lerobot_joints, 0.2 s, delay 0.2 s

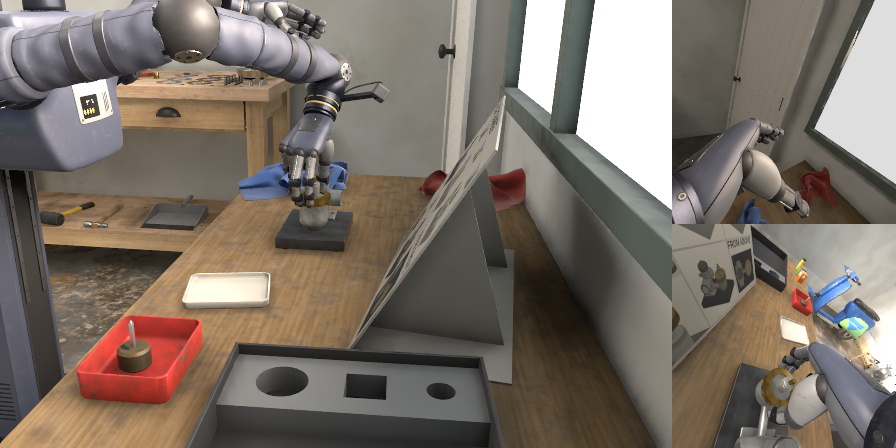R joints 104 2 -116 67 104 -109 164, 553 -83 89, 0 -1 -100, -28 -96 1, 53, tips 14 12 124, 24 80 126, 6 80 126, -10 43 56, -22 41 51. L joints -24 133 49 142 55 -93 172, 489 242 346, 86 -15 -50, -29 -93 -23, 96, tips 15 12 123, 21 -106 124, 4 -106 125, -13 -107 122, -28 -104 102. Torso joints 573. Base. Camera 719 -1099 396, -12 94 -33, 99 13 1
{"right_j1.pos": 104.3, "right_j2.pos": 2.1, "right_j3.pos": -116.4, "right_j4.pos": 66.9, "right_j5.pos": 103.8, "right_j6.pos": -109.1, "right_j7.pos": 164.0, "right_grip.pos": 56, "right_thumb_x.pos": 14.0, "right_thumb_y.pos": 11.7, "right_thumb_z.pos": 124.3, "right_index_x.pos": 23.9, "right_index_y.pos": 79.6, "right_index_z.pos": 125.5, "right_middle_x.pos": 6.2, "right_middle_y.pos": 80.4, "right_middle_z.pos": 125.7, "right_ring_x.pos": -10.1, "right_ring_y.pos": 42.9, "right_ring_z.pos": 56.2, "right_little_x.pos": -21.6, "right_little_y.pos": 41.4, "right_little_z.pos": 51.3, "left_j1.pos": -24.1, "left_j2.pos": 133.5, "left_j3.pos": 48.7, "left_j4.pos": 141.8, "left_j5.pos": 54.6, "left_j6.pos": -92.9, "left_j7.pos": 172.5, "left_grip.pos": 100, "left_thumb_x.pos": 15.0, "left_thumb_y.pos": 12.0, "left_thumb_z.pos": 123.1, "left_index_x.pos": 21.1, "left_index_y.pos": -105.6, "left_index_z.pos": 124.2, "left_middle_x.pos": 4.0, "left_middle_y.pos": -106.2, "left_middle_z.pos": 125.3, "left_ring_x.pos": -12.6, "left_ring_y.pos": -106.9, "left_ring_z.pos": 121.5, "left_little_x.pos": -28.1, "left_little_y.pos": -104.4, "left_little_z.pos": 102.2, "t1.pos": 572.6, "forward.pos": 0.0, "left.pos": 0.0, "turn_left.pos": 0.0}

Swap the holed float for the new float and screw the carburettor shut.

{"right_j1.pos": 106.0, "right_j2.pos": 3.0, "right_j3.pos": -117.5, "right_j4.pos": 71.6, "right_j5.pos": 101.2, "right_j6.pos": -106.1, "right_j7.pos": 157.7, "right_grip.pos": 56, "right_thumb_x.pos": 14.2, "right_thumb_y.pos": 10.7, "right_thumb_z.pos": 124.3, "right_index_x.pos": 24.0, "right_index_y.pos": 80.8, "right_index_z.pos": 125.6, "right_middle_x.pos": 6.2, "right_middle_y.pos": 81.6, "right_middle_z.pos": 125.9, "right_ring_x.pos": -10.2, "right_ring_y.pos": 42.8, "right_ring_z.pos": 56.1, "right_little_x.pos": -20.9, "right_little_y.pos": 40.6, "right_little_z.pos": 52.0, "left_j1.pos": -24.0, "left_j2.pos": 133.4, "left_j3.pos": 48.7, "left_j4.pos": 141.9, "left_j5.pos": 54.6, "left_j6.pos": -92.9, "left_j7.pos": 172.5, "left_grip.pos": 100, "left_thumb_x.pos": 15.0, "left_thumb_y.pos": 11.9, "left_thumb_z.pos": 123.1, "left_index_x.pos": 21.1, "left_index_y.pos": -105.6, "left_index_z.pos": 124.2, "left_middle_x.pos": 3.9, "left_middle_y.pos": -106.2, "left_middle_z.pos": 125.3, "left_ring_x.pos": -12.6, "left_ring_y.pos": -106.9, "left_ring_z.pos": 121.5, "left_little_x.pos": -28.1, "left_little_y.pos": -104.4, "left_little_z.pos": 102.2, "t1.pos": 572.3, "forward.pos": 0.0, "left.pos": 0.0, "turn_left.pos": 0.0}
